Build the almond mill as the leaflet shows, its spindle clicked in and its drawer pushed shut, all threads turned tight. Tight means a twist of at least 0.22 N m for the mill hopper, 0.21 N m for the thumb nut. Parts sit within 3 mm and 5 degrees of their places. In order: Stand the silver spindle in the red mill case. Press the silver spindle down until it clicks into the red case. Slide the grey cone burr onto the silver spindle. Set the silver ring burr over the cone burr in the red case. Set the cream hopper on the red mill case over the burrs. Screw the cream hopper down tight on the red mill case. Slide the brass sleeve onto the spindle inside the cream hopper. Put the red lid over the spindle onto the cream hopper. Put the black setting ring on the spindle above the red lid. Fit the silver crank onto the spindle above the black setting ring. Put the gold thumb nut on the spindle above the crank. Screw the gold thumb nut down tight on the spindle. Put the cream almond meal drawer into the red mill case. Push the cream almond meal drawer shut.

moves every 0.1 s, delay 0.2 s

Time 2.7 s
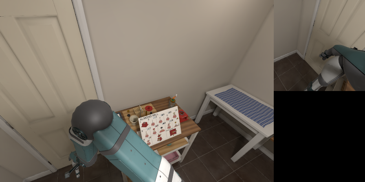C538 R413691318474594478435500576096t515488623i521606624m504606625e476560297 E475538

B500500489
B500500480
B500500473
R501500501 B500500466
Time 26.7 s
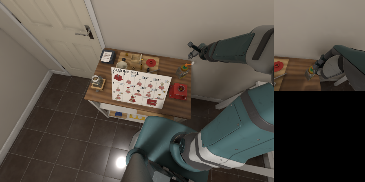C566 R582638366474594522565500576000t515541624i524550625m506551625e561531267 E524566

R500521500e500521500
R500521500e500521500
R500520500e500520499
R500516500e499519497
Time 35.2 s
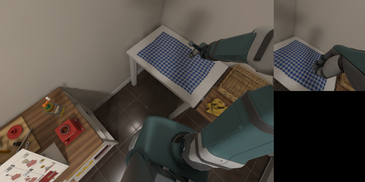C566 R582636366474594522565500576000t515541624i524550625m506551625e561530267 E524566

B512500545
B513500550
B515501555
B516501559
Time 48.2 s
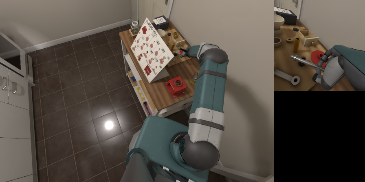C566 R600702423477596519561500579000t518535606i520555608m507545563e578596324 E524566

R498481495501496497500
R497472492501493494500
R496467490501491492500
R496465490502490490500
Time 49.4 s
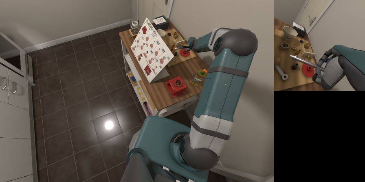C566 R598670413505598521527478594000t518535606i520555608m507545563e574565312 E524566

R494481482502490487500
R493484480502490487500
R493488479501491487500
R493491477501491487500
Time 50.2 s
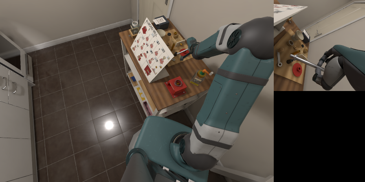C566 R593656396537587533485471594000t518535606i520555608m507545563e568547298 E524566

R493500475501492486500
R492501474501492486500
R492501473502492486500
R492503472502493486500
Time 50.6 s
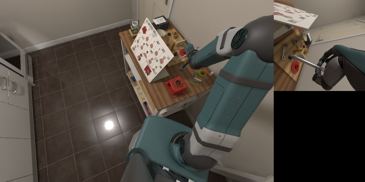C566 R591656385550576540468473591000t518535606i520555608m507545563e566544294 E524566

R492504472502493486500
R492506471502493485500
R492509469502493485500
R491514469501494486500
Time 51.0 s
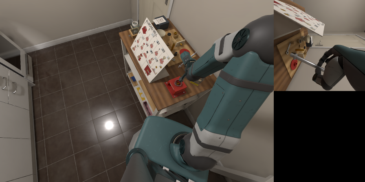C566 R588656375559565548454478586000t518535606i520555608m507545563e565543294 E524566

R492519470501494486500
R493523474502495487500
R494524479502496490500
R497523486501498494500
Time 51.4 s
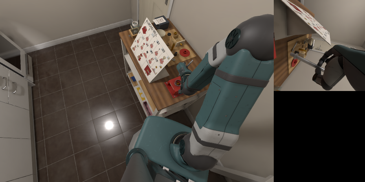C566 R584663360567547557441489580000t518535606i520555608m507545563e566551303 E524566

R499520493500499497500
R500512498
hold
hold
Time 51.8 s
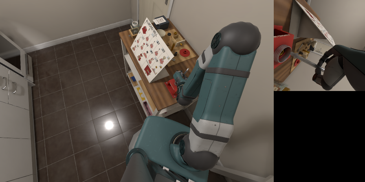C566 R582672355569541559437493578000t518535606i520555608m507545563e567561311 E524566

R500499499
hold
R501500501502499497500
R502501501505499494500
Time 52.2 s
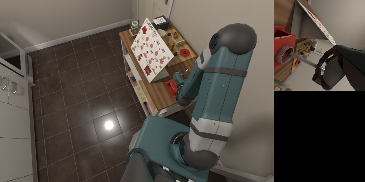C566 R582672355569541559438493578000t518535606i520555608m507545563e567560311 E524566

R501503500506499494500
R500505500505499494500
R499508499504499496500
R499509499502499498500t502505498
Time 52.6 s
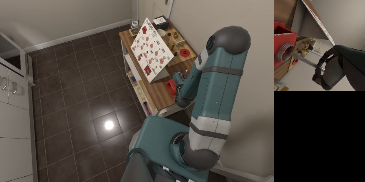C566 R583672355571532563436493576000t518535606i520555608m507545563e568567315 E524566

R499506499
hold
hold
R501499500500500500500
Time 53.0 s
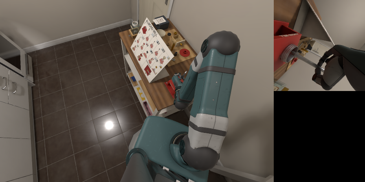C566 R582675355571528564435493575000t519535606i520555608m507545563e568572318 E524566

hold
R500500500
R501501500
R505502499500501500500
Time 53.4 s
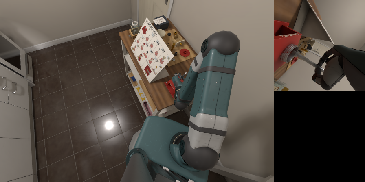C566 R582675355571528564435493576000t519535606i520555608m507545563e568572318 E524566

R506502499
R503501499500501500500
hold
hold
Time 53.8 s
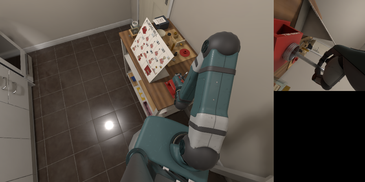C566 R584676355572528563436493576000t519535606i520555608m507545563e569573318 E524566

hold
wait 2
R500500499
R500502499
R500503500
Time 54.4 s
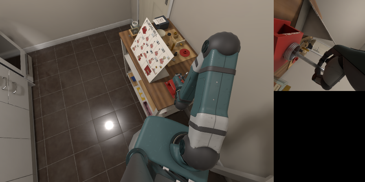C566 R584676354572528563436493577000t519535606i520555608m507545563e569573318 E524566

R500504500
R500505500
R500505500
R500505500
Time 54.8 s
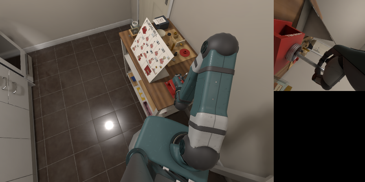C566 R584678354572528563436493577000t519535606i520555608m507545563e570574319 E524566

R500505500
R500504500
hold
hold
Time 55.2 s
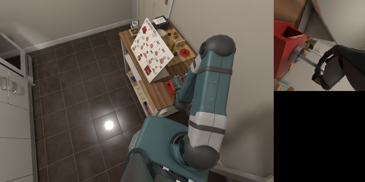C566 R584680354572528563436493577000t519535606i520555608m507545563e570577320 E524566

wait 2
Rt500504498i500497498
Rt500501499i500499499
Rt500499500i500501500
Rt500497500i500503500
Rt500495500i500505500
Rt498483501i498519499m500499505
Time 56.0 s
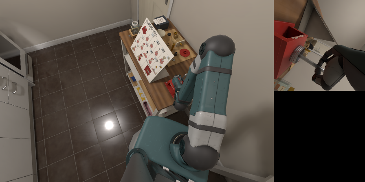C566 R584680354572528563436493577002t519534606i519557608m507545563e570577320 E524566

Rt498489499m500498507
Rt498491501i498512500m500499509
Rt499498499
Ri499500500m500501504
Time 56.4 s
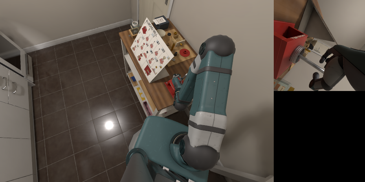C566 R584680354572528563436493577023t517521606i518574608m507543570e570577320 E524566

R499500499500500501500
R496499497498500505500
R492496495495501510500
R493492496494502513500m500500501
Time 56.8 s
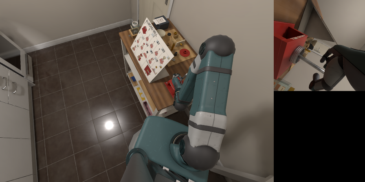C566 R583680354572531563436492577024t517520606i517574608m507544573e569576320 E524566

R496488498493503515500
R498487500492505516500
R499488501492505516500
R499488501493506515500
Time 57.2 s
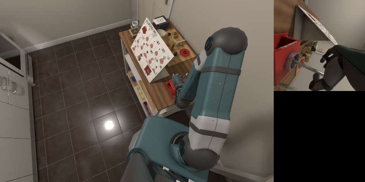C566 R581677353565552555442486581024t517520606i517574608m507544574e567562312 E524566

R500488502493507515500
R501489502493507515500
R501490502493508514500
R500490502493508514500
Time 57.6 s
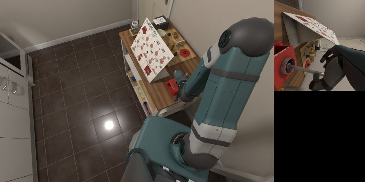C566 R581673353556571542455484588024t517520606i517574608m507544574e566549300 E524566

R500490502492508514500
R500489502492509514500
R501489502493510513500
R501490502493510513500
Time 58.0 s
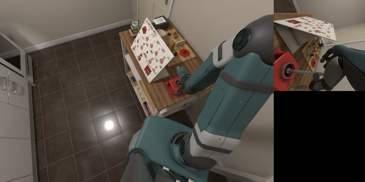C566 R580669353544586527470486594024t517520606i517574608m507544574e564541290 E524566

R500490502492510512500
R501489502493510512500
R501489502493511512500
R501488502493511512500
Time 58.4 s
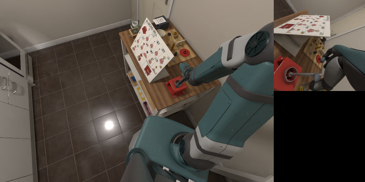C566 R580665353530595512487492599024t517520606i517574608m507544574e563536282 E524566

R501487502492511511500
R501485503492512511500
R500485503493512510500
R500490502496507506500
